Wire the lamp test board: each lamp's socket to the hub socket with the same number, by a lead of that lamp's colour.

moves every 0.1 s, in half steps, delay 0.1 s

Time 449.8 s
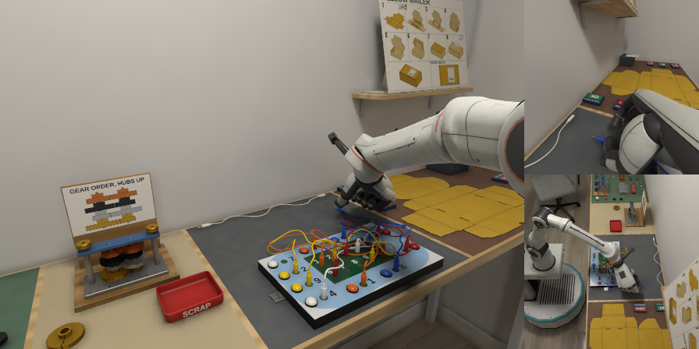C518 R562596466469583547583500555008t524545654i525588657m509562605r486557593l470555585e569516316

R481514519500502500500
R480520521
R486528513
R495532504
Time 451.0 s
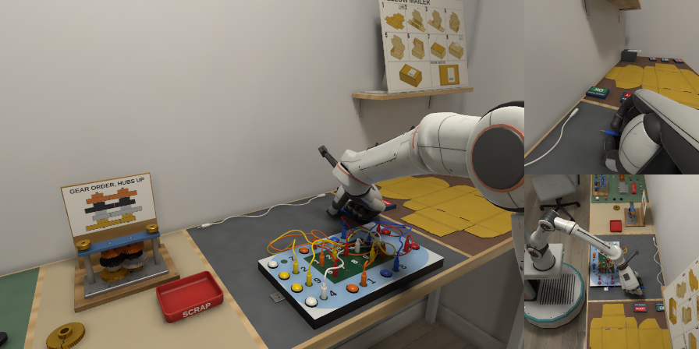C518 R558605471470583547584500554007t525546654i525587656m509562605r486557593l470555585e566520324

Ri500496500
Ri500496500
Rt499502500i500496500
Rt499502500i500496500
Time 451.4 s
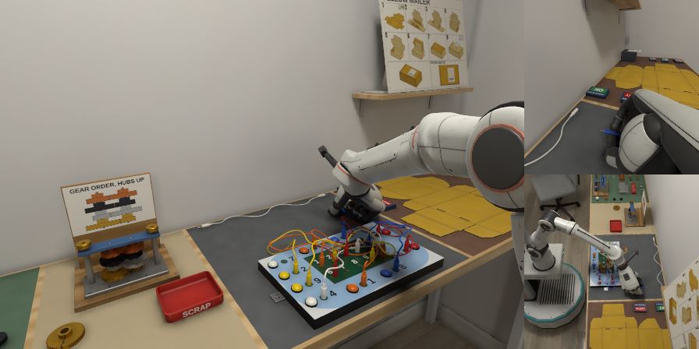C518 R558605471470583547584500554000t525551654i526582656m509562605r486557593l470555585e566520324

Rt499503500i500495500
Rt499503500
Rt499499500i500499500
Rt500502500i501498499l500500499
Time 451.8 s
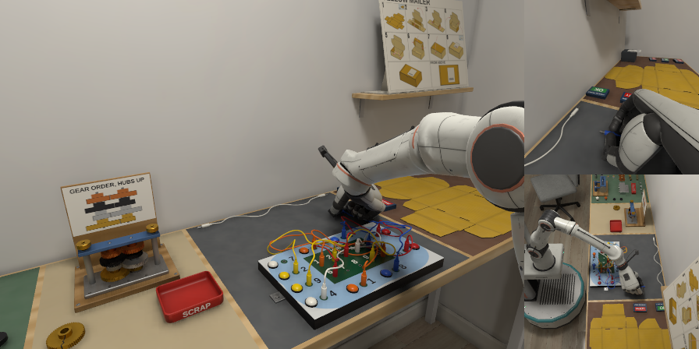C518 R558605471470583547584500554000t525553654i526578657m509562605r486557593l470555585e566520324

Rt500503499i501496498m500500497r500500497l500501497
Rm500499495r500500496l501500496
Rr500500496l501501496
Rt500504498i501496498m500500495r500500496l501501496
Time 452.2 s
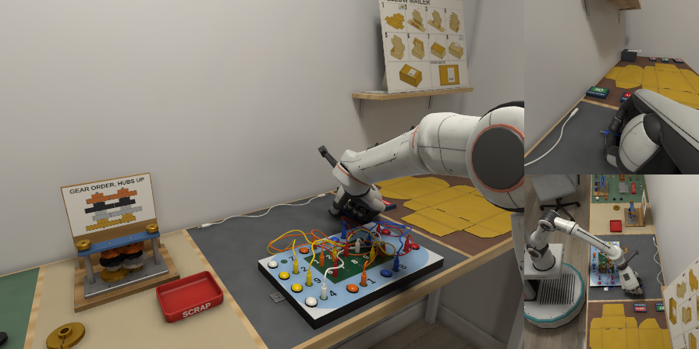C518 R558605471470583547584500554000t525553654i527577656m509561601r486557590l470556581e566520324

Rt500505498m500500495r500500496
Ri501495498r500501496l500501497
Rt500506498i500495497m500500496r500501496l500501497
Rm500500496r500501496l500501497
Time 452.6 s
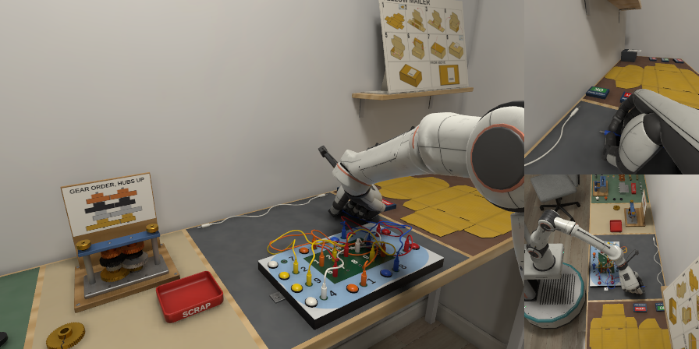C518 R558605471470583547584500554000t525553654i527577657m509561596r486558586l470557577e566520324

R501500498
R501496498496498498500m500501497r500501497l500501497
R501488498492494494500
R501476498486490488500t500505498i501495498m500502498r499502498l500501498
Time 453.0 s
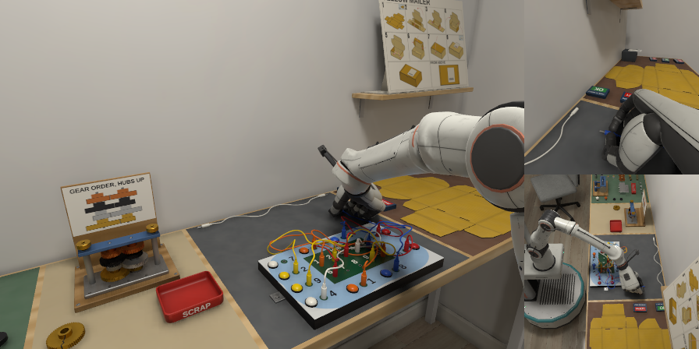C518 R558605471470584545584500555000t525553654i526577656m510562592r486559582l469559574e566520324

R502466492481486484500t500503499i501497499
R497456476478484482500m500501501r499501501l501500501
R493452456476484481500t500502499m500500503r500500502l501499502
R492448442475484478500t500503498
